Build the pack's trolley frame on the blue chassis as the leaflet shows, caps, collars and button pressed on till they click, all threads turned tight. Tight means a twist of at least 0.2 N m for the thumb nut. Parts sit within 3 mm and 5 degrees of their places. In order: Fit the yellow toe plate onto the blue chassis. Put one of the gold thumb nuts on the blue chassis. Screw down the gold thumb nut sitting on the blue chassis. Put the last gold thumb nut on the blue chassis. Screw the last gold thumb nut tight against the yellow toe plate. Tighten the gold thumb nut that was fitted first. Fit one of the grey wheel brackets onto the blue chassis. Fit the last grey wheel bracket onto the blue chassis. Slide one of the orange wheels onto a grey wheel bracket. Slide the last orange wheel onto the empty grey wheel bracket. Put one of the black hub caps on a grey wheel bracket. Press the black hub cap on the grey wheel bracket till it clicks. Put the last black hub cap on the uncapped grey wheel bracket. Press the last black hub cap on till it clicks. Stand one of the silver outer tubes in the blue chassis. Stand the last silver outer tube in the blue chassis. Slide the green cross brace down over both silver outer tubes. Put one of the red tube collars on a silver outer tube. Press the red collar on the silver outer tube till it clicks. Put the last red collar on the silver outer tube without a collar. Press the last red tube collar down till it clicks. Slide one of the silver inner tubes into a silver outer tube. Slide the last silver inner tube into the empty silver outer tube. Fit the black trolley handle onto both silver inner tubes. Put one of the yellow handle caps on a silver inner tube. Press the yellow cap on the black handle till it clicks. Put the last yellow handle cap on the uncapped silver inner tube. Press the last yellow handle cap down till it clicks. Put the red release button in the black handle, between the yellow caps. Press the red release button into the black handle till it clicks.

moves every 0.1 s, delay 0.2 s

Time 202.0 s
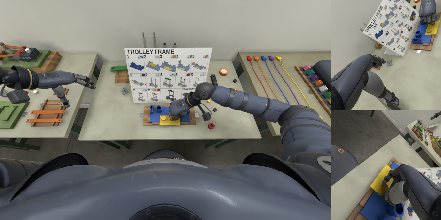C563 R513643310500600499402500481008t508530624i520562625m506544571r490540563l478540557e609589286 L411598316500600500436500423096t515512623i521394624m504394625r487393622l472396602e361547227 E500563

Rt497497500i504504500
Rt491501500i508499500
Rt488506500i512494500
Rt489507500i510493500
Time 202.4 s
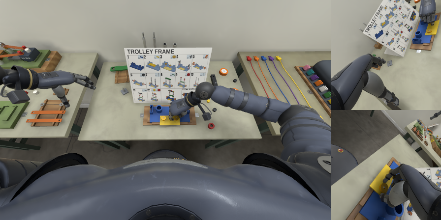C563 R513643310500600500402500481018t511524624i520569625m506544571r490540563l478540557e609589286 L411598316500600500436500423096t515512623i521394624m504394625r487393622l472396602e360547227 E500563

Rt497509500i504491499
Rt506513500i495487498
Rt513517498i491483495l501500500
Rt515511499i492488496
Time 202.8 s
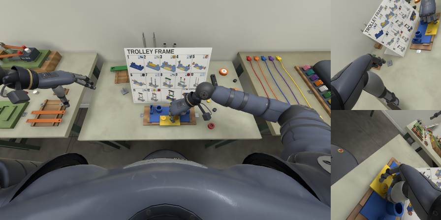C563 R513643310500600500402500481008t498531624i532562625m506544571r490540563l478540557e609589286 L411598316500600500436500423096t515512623i521394624m504394625r487393622l472396602e360547227 E500563

hold
hold
Rt514510499
Rt514511498
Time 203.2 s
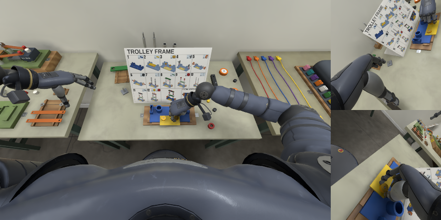C563 R513643310500600500402500481001t501535624i528557625m506544571r490540563l479540557e609589286 L411598316500600500436500423096t515512623i521394624m504394625r487393622l472396602e360547227 E500563

Ri495489495
Rt512512497
Ri494489495
hold
Rt508516495i495487494
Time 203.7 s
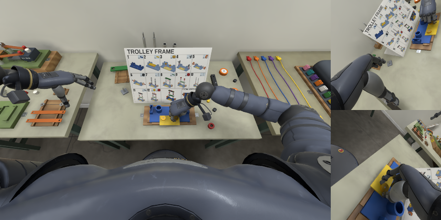C563 R513643310500600500402500481004t505532625i527559625m506544571r490540563l479540557e609589286 L411598316500600500436500423096t515512623i521394624m504394625r487393622l472396602e360547227 E500563

Rt504509497i499493497
Rt498500499i502503500
Rt496495500i504507501
Rt498494500i500507501
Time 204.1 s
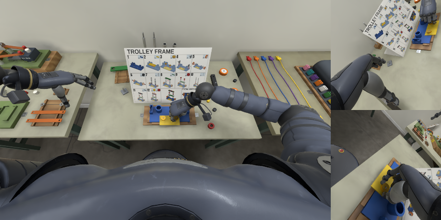C563 R513643309500600499402500481005t505532624i526559625m506544571r490540563l479540557e609589286 L411598316500600500436500423096t515512623i521394624m504394625r487393622l472396602e360547227 E500563

Rt504493500i496507500
Rt509494500i490505500
Rt511496500i489504500
Rt499501500i501500500
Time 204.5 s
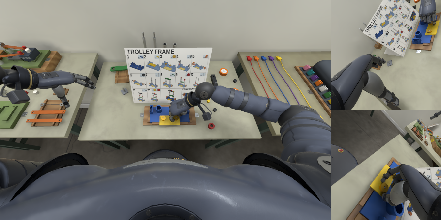C563 R513643310500600500402500481014t504526624i526567625m506544571r490540563l479540557e609589286 L411598316500600500436500423096t515512623i521394624m504394625r487393622l472396602e361547227 E500563

Rt502500500i497501500m500499502r500500502l500500501
Rt503500500i497500500m500499503l500500502
Ri494502500r500500502l500499502
R500500500500504499500t503500500i497499500
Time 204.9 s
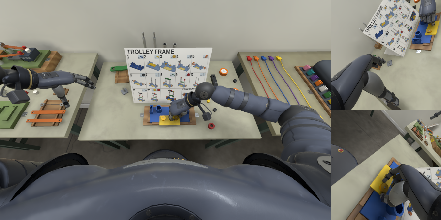C563 R513643310500600500402500481018t510524624i519570625m506544572r490540564l479540558e609589286 L411598316500600500436500423096t515512623i521394624m504394625r487393622l472396602e360547227 E500563

R500500500500508500500i499499500m500500501r500500501
R500500500500511500500i500499500
R500500501500512500500
R499500500500508500500
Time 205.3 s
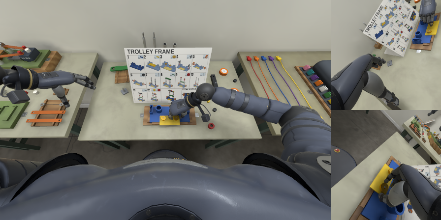C563 R513643310500600499401500489018t515524624i515570626m506543574r490540566l479539559e609589285 L411598316500600500436500423096t515512623i521394624m504394625r487393622l472396602e361547227 E500563

R500500500
hold
hold
Rt500504500i500494500
hold
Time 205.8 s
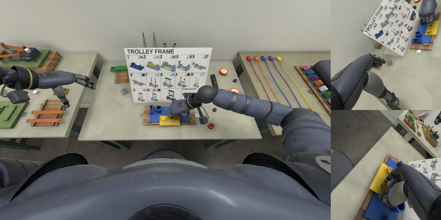C563 R513643310500600499400500499018t515524624i515570626m506543574r490540566l479539559e610590283 L411598316500600500436500423096t515512623i521394624m504394625r487393622l472396602e360547227 E500563

Ri500494500
Rt500503500i500498499
R500500500t500503500
Rt500501500i500495499
Rt501507498i502489497m500500498r500500498l500500499
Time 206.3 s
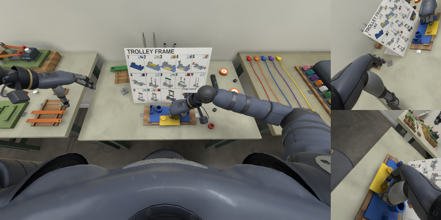C563 R513643310500600499400500499013t515527624i515566626m506543574r490540566l479539559e610590283 L411598316500600500436500423096t515512623i521394624m504394625r487393622l472396602e361547227 E500563

Rt501513496i502483495m500500497r500500497l501500497
Rt502516495i503481494m500500497
Rt501516495i503483495m500500497r500500497l501501497
Rm500500497r500500497l501500497
Rm500500497
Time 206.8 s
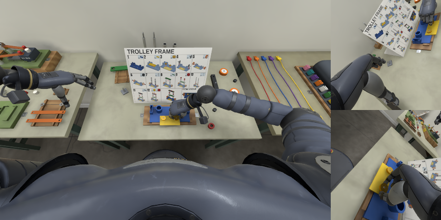C563 R513643310501600499400501499010t515528624i515564625m506544572r490540563l479539557e610590283 L411598316500600500436500423096t515512623i521394624m504394625r487393622l472396602e361547227 E500563

Rm500500497r500500497l500500498
hold
Rm500500497r500501497l500501498
hold
Rm500500497l500501498
Rr499501498
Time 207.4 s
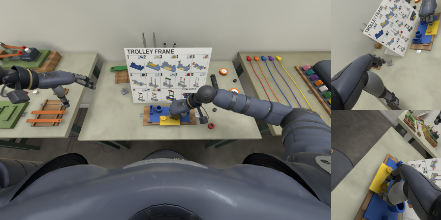C563 R513643310500600499400500499010t516528624i516564625m506544567r491540559l479540553e610590283 L411598316500600500436500423096t515512623i521394624m504394625r487393622l472396602e360547227 E500563

hold
Rm500501498r499501499l500501499
hold
hold
Rr500502499
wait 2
Rt501514496i501487496m500500501r500499501l500500501
Rt500499500i500501500m500500502r500499502
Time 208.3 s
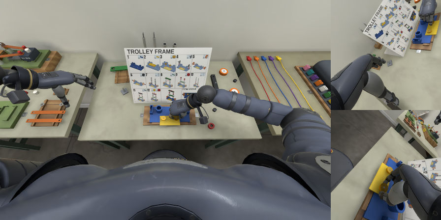C563 R513643310500600499400500499011t516528624i516564625m506545562r490543555l478542551e610590283 L411598316500600500436500423096t515512623i521394624m504394625r487393622l472396602e360547227 E500563

Rt499495500i501505500m500500503r500499503l500499502
Rt495496500i506504500l501499502
Rt489500500i511500500m500500502r500499502l501499502
Rt486505500i514495500m500500502
Rt487508500i511493500r500500502l500500501
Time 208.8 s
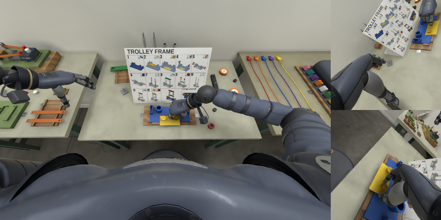C563 R513643310500600499400500499017t513525624i519568625m506545565r490542558l478541553e610590283 L411598316500600500436500423096t515512623i521394624m504394625r487393622l472396602e360547227 E500563

Rt496510500i503491499m500500502l500500501
Rt506514499i495486497r500500501
Rt513517497i491483494l501500501
Rt515511498i492486495r500500501
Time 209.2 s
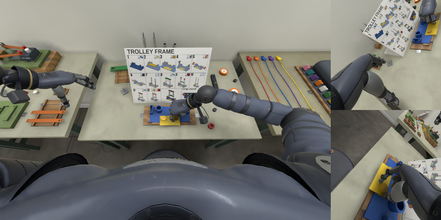C563 R513643310500600499400500499004t500533624i531559625m506545567r490542560l478540554e610590283 L411598316500600500436500423096t515512623i521394624m504394625r487393622l472396602e360547227 E500563

Rt515511498
Rm500500501
Rt514512497i493486494
Rt515513496l500500501
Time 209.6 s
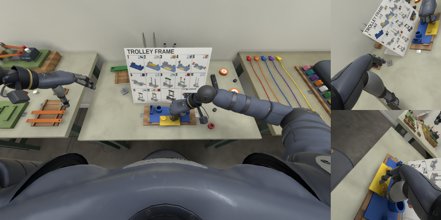C563 R513643310500600499400500499003t504533624i528559625m506545568r490542561l479540555e610590283 L411598316500600500436500423096t515512623i521394624m504394625r487393622l472396602e360547227 E500563

Rt515514495i493486493
hold
Rt515515495i494485494
Rt515516495
Rt507497500i496503500
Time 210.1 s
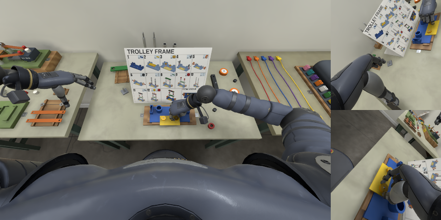C563 R513643310500600499400500498006t506532624i524560625m506545569r490542561l479540556e610590283 L411598316500600500436500423096t515512623i521394624m504394625r487393622l472396602e360547227 E500563

Rt506495500i499505500
Rt505494500i500506500
Rt500497500i503503500
Rt494501500i507500500
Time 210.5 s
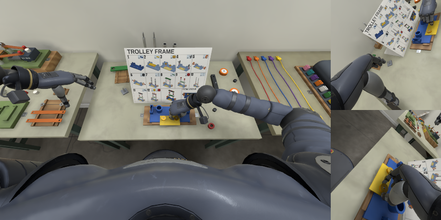C563 R513643310500600499400500498012t510527624i519564625m506545569r490542561l479540556e610590284 L411598316500600500436500423096t515512623i521394624m504394625r487393622l472396602e360547227 E500563

Rt489505500i510496500
Rt489507500i510493500
Rt494508500i505492499
Rt504511500i498489498
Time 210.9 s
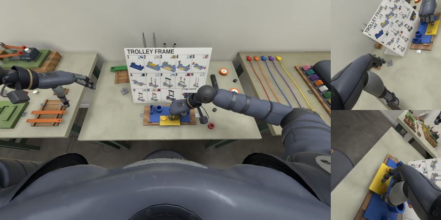C563 R513643310500600499400500499014t506526624i526566626m506545569r490542561l479540556e610590283 L411598316500600500436500423096t515512623i521394624m504394625r487393622l472396602e360547227 E500563

Rt511515498i492485495
Rt514516497i491483494
Rt515511498i492487495
hold
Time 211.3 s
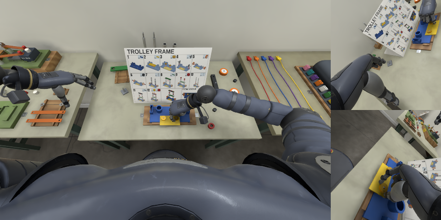C563 R513643310500600499400500499002t502534624i530558625m506545569r490542561l479540556e610590283 L411598316500600500436500423096t515512623i521394624m504394625r487393622l472396602e360547227 E500563

Rt514511498
Rt514512497
Ri494487494
Rt514514496
hold
Ri494486494
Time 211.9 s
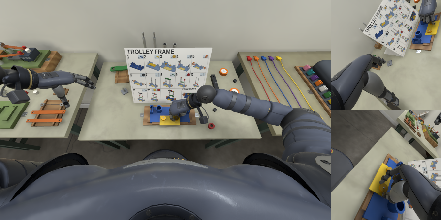C563 R513643310500600499400500499005t505532624i528559625m506545569r490542561l479540556e610590283 L411598316500600500436500423096t515512623i521394624m504394625r487393622l472396602e360547227 E500563

hold
Rt501498500i500503500
Rt499495500i503505500
Ri504504500
Rt497499500i504502500
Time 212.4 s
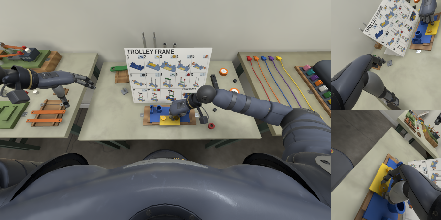C563 R513643310500600499400500498007t506531624i523561625m506545569r490542561l479540556e610590283 L411598316500600500436500423096t515512623i521394624m504394625r487393622l472396602e361547227 E500563

Rt495502500i505498500
Rt494505500i506496500
Rt496505500i503495500
Rt502508500i498492499
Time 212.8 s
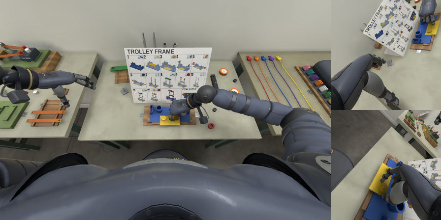C563 R513643310500600499400500499012t503528624i529564625m506545569r490542561l479540556e610590283 L411598316500600500436500423096t515512623i521394624m504394625r487393622l472396602e360547227 E500563

Rt510513498i493487496
Rt514516497i491483494
Rt516511498i492487495
hold
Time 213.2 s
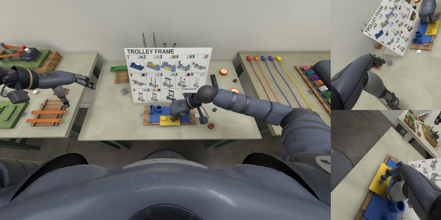C563 R513643310500600499400500499002t501534624i531558625m506545569r490542561l479540556e610590283 L411598316500600500436500423096t515512623i521394624m504394625r487393622l472396602e360547227 E500563

hold
Rt513512498
Ri494487495
hold
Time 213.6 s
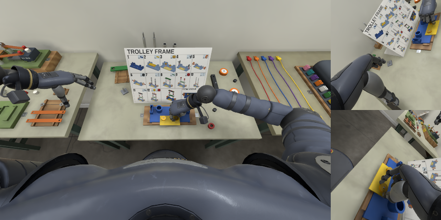C563 R513643310500600499400500499005t505532625i527559625m506545569r490542561l479540556e610590283 L411598316500600500436500423096t515512623i521394624m504394625r487393622l472396602e360547227 E500563

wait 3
Rt509516496i495486494
Rt503508498i499494497
Rt497499499i503502499
Rt497497499i503504500
Rt501495500i499505501
Rt506494500i493506501
Rt511494500i488506500
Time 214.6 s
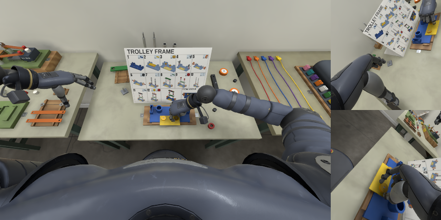C563 R513643310500600499400500499008t502531624i530562625m506545569r490542561l479540556e610590283 L411598316500600500436500423096t515512623i521394624m504394625r487393622l472396602e360547227 E500563

Rt512496500i489504500
Rt500501500i500501500m500500501
Rt503500501i497501500m500499505r500498503l500499502
Ri497501500l500498503
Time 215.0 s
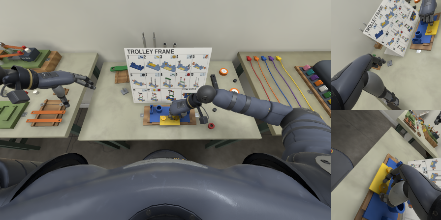C563 R513643310500600499400500499017t514524624i518568626m506545569r490542561l479540556e610590283 L411598316500600500436500423096t515512623i521394624m504394625r487393622l472396602e360547227 E500563

R500500500500501500500t504498500r500498503
R501500500501505500500i497501500r500500502l500500502
R501500500501510500500m500500501
R501500499500512500500
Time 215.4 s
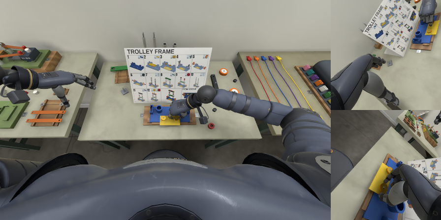C563 R513643310501600500400501500017t515524624i516569626m506543574r490540565l478538559e610590283 L411598316500600500436500423096t515512623i521394624m504394625r487393622l472396602e360547227 E500563

R501500499500511501500
R500500500500507501500
R500500500
hold
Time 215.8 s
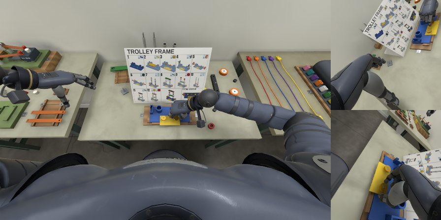C563 R513643310500600500401500515018t515524624i515570626m506543574r490540566l478539560e612591280 L411598316500600500436500423096t515512623i521394624m504394625r487393622l472396602e360547227 E500563

hold
Rt500504500i500495500
Ri500494500
Rt500504500i501493499
Rt500504500i501493499
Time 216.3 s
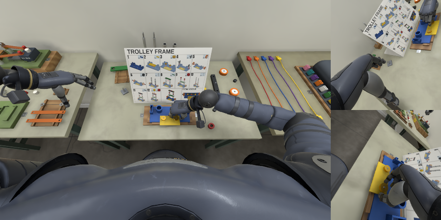C563 R513643310500600500401500517015t515525624i515568626m506543574r490540566l478539560e612591280 L411598316500600500436500423096t515512623i521394624m504394625r487393622l472396602e360547227 E500563

Ri500499499
Rt500502499i500496499
Rt500508498i501489497m500500498r500500498l501500498
Rt501514496i503483495m500500497r500500497
Rt501515495i503482494m500500497l501501497
Rt501516495i503482494m500500497r500500497
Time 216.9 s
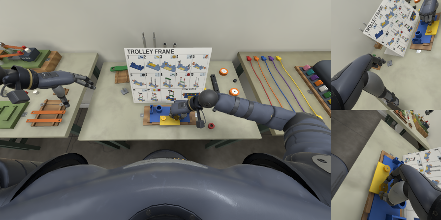C563 R513643310500600500401500517011t515529624i515564625m507544573r490540565l479539559e612591280 L411598316500600500436500423096t515512623i521394624m504394625r487393622l472396602e360547227 E500563

Rm500500497r500500497l501500498
Rt501515496m500500497l500500498
Rm500500497r500500497l500500498
hold
Rm500500497r500501497l500501498
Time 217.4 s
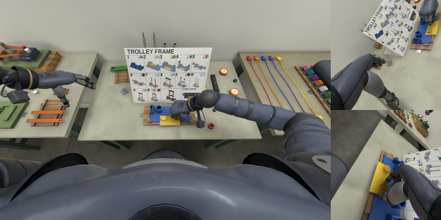C563 R513643310500600500401500517010t515529624i515564625m507544568r490540560l479540555e612591280 L411598316500600500436500423096t515512623i521394624m504394625r487393622l472396602e361547227 E500563

hold
Rm500500497l500501498
Rm500500497r499501498l500501498
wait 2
Rm500501499r500502499
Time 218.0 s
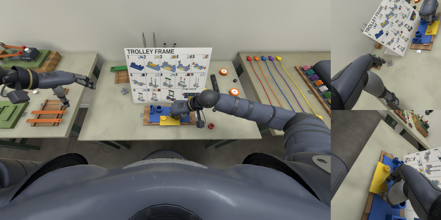C563 R513643310500600500401500517010t515529624i515564625m507544564r490541557l478541552e612591280 L411598316500600500436500423096t515512623i521394624m504394625r487393622l472396602e361547227 E500563

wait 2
Rt501509497i502491497m500499502r500499501l500500501
Rt500496500i500504500m500499503r500498502l500499502
Rt498495500i501505500m500499503r500498503
Rt493497500i506503500m500500503r500499503l501499502
Rt488501500i512498500l501500502
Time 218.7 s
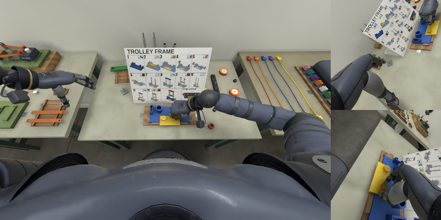C563 R513643310500600500401500517011t516528624i515565625m507544564r490542557l478542552e612591280 L411598316500600500436500423096t515512623i521394624m504394625r487393622l472396602e360547227 E500563

Rt486506500i514494500m500500502r500500502
Rt490508500i510492500
Rt499511500i501490499m500500501l500500501
Rt509515498i494485496m500500501r500500501
